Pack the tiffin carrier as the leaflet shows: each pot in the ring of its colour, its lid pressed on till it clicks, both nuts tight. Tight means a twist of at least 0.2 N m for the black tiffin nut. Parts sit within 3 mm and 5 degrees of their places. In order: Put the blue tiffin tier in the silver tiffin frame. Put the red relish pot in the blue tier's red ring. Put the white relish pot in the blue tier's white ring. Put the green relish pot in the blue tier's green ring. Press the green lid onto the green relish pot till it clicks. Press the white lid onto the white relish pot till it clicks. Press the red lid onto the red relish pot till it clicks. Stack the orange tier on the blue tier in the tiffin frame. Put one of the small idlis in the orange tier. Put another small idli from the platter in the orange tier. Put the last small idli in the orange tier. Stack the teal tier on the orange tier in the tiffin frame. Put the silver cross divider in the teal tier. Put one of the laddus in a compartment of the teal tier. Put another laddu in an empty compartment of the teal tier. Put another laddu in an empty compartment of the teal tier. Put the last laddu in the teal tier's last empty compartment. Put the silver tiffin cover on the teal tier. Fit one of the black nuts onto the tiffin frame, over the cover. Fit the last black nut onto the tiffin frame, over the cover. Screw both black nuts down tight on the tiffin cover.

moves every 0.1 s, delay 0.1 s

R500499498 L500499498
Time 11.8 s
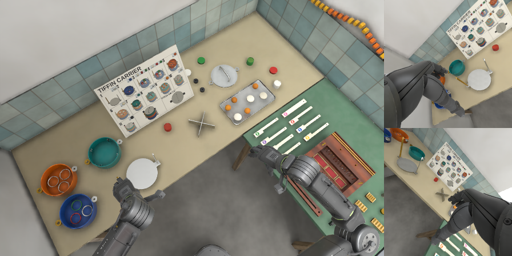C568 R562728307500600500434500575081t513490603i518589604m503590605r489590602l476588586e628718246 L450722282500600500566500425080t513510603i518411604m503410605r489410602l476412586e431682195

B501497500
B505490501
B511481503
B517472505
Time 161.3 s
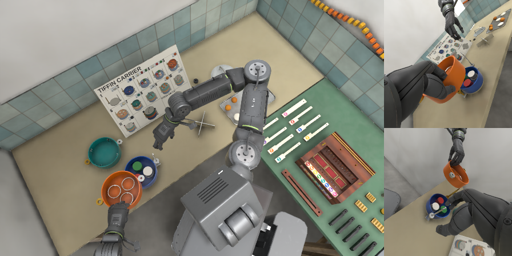C568 R476749339499600500429500430049t513508604i520570605m505570605r492534555l482533550e562698378 L440753276497595531504531405000t516466603i518455605m505459604r490460602l477452592e444736168

R517500533 L524505563503494502500
R510499519 L521510555503495502500
L518517544
R502499502 L512522527502498501500
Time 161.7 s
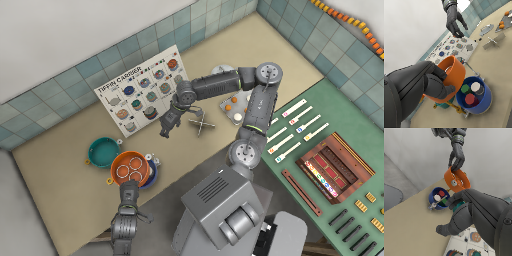C568 R480749348500600500429500430049t513508604i520570605m505570605r492534555l482533550e568698376 L447757295494594532509533406000t516466603i518455605m505459604r490460602l477452592e444750189

R501499499500500500500 L507523513
L503517504
hold
hold
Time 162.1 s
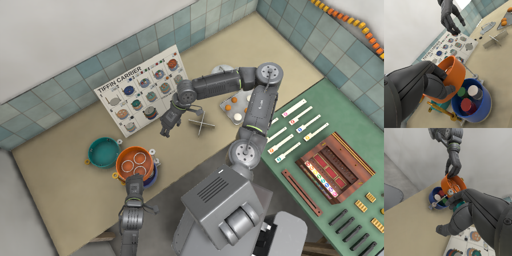C568 R480749348500600500429500430049t513508604i520570605m505570605r492534555l482533550e568698376 L448763298493594533510534406000t516466603i518455605m505459604r490460602l477452592e447754191

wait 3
L501499498
hold
R500499497 L501500497
L500500497
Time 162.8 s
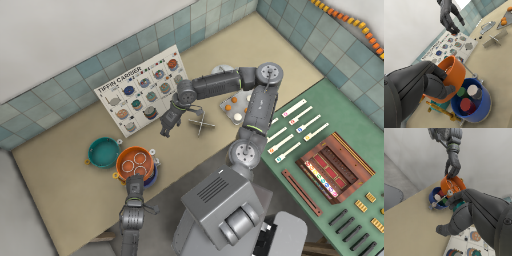C568 R480749348500600500429500430049t513508604i520570605m505570605r492534555l482533550e568698376 L448763298493594533509534406000t516466603i518455605m505459604r490460602l477452592e447754191

R500499497
hold
R500499498
hold
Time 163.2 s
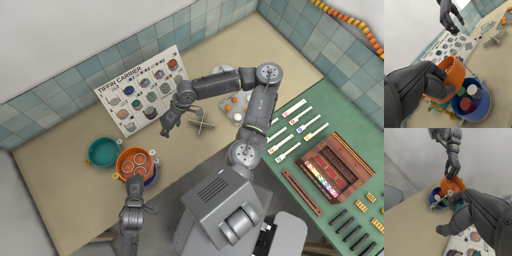C568 R480749348500600500429500430049t513508604i520570605m505570605r492534555l482533550e568698376 L448764298493594533509534406000t516466603i518455605m505459604r490460602l477452592e447754191

hold
L501502498
L501504498
L500507498501499500500
L500507499
L500507499
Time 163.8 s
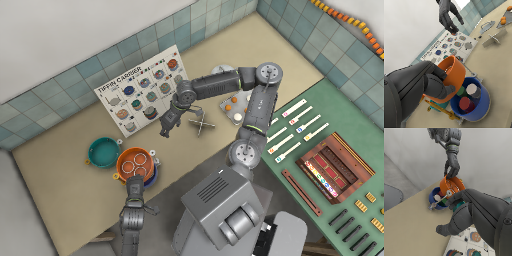C568 R480749348500600500429500430049t513508604i520570605m505570605r492534555l482533550e567698376 L448766298493594533510534406000t516466603i518455605m505459604r490460602l477452592e448755190

L501507499
L501507499
L501507498
L500505498
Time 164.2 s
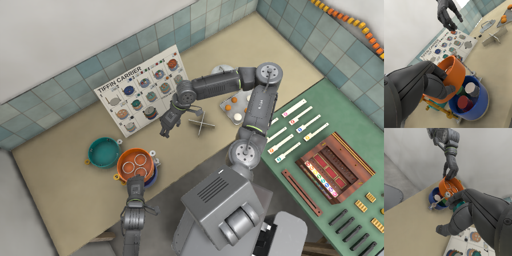C568 R480749348500600500429500430049t513508604i520570605m505570605r492534555l482533550e567698376 L448768298493594533510534407000t516466603i518455605m505459604r490460602l477452592e449755190

hold
hold
hold
hold
hold
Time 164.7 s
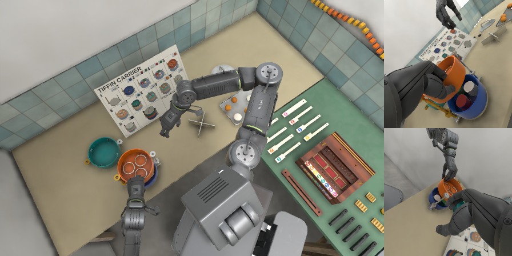C568 R480749348500600500429500430049t513508604i520570605m505570605r492534555l482533550e567698376 L448769298493594533510534407000t516466603i518455605m505459604r490460602l477452592e449755189

hold
L501498499
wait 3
L500505499
L500513499
L500521499
L501525498
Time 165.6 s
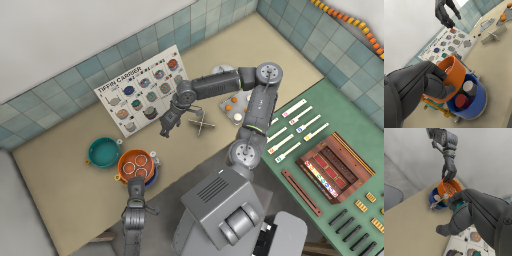C568 R480749348500600500429500430049t513508604i520570605m505570605r492534555l482533550e567698376 L448773298493594533510534407000t516466603i518455605m505459604r490460602l477452592e450756189

L501527498
L501528499
L501525499
L500521499501500501500
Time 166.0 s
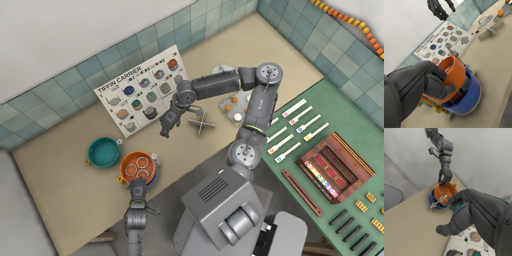C568 R480749348500600500429500430049t513508604i520570605m505570605r492534555l482533550e567698376 L448782298493594533510534407000t516466603i518455605m505459604r490460602l477452592e454758188

L500516498
L501512498
hold
hold
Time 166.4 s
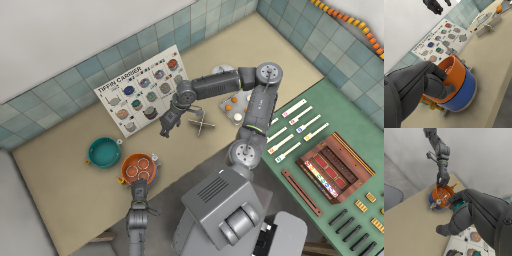C568 R480749348500600500429500430049t513508604i520570605m505570605r492534555l482533550e567698376 L448787298493594534510534407000t516466603i518455605m505459604r490460602l477452592e455759187

hold
Rt500497500i500502500m500503500 L500501499500500500500t498480490i498514493m500505497r501503499
Lt499493497i499505498m500502499r500501500
Rt500498500 Lt500501500i499500500m500499500r500499500l500499500
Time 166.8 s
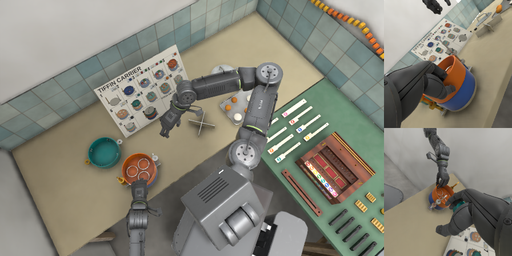C568 R480749348500600500429500430053t512507604i520572605m505572605r492534555l482533550e567698376 L448787298493594534510534407000t517467603i521455605m505459604r490460603l477452592e455759187

Lt499501500i498499500l500498500
Lt499501500i499498500m500498500r500498500l500497500
Lt499502500i500498500m500498500r500497500l500497500
Lt499505500i500494500m500492500r500493500l500494500
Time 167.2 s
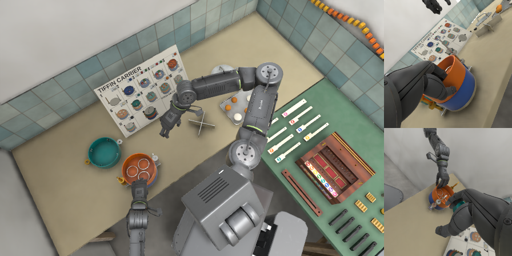C568 R480749348500600500429500430054t512506604i520572605m505573605r492534555l482533550e567698376 L448787298493594534510534407002t516469604i518452605m505456604r490457603l477449592e455759187

Lt497512500i500490499m500489500r500486500l500493500
L501499499t497510501i499492500m499489501r500487500l500493500
Lt498505501m499493501r500491499
hold
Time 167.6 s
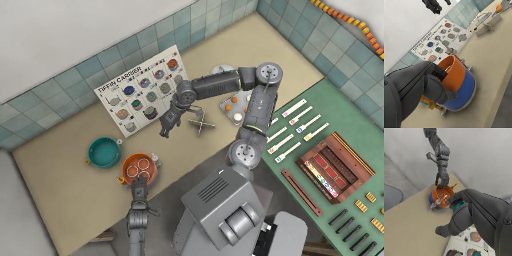C568 R480749348500600500429500430054t512506604i520572605m505573605r492534555l482533550e567698376 L448787298493594534510534407023t514480604i518443605m504444605r490443602l477441592e455759187

Lt499499500i500499500m499498500
R501500500 L500499499
R504501506500503500500 L500494499
R509503515500506500500 L500487499
R517507530500512500500 L501473499
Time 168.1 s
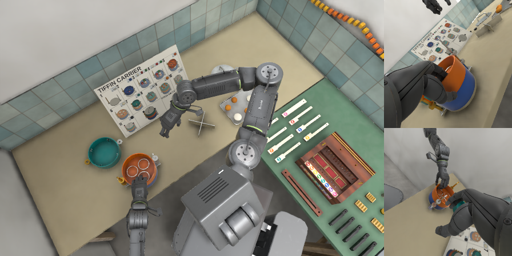C568 R480749349500600500428500431054t512506604i520572605m505573605r492534555l482533550e569698375 L448786298493594534510534407024t513479604i518442605m503442605r490442602l477441592e455759187

R523510543500517500500e531503484 L501462497
R528513553501521500500e534504481 L498458489498500499500
R531514558501523500500e532505481 L495462478495500499500
R532514560501524500500e528503482 L490475463491500498500
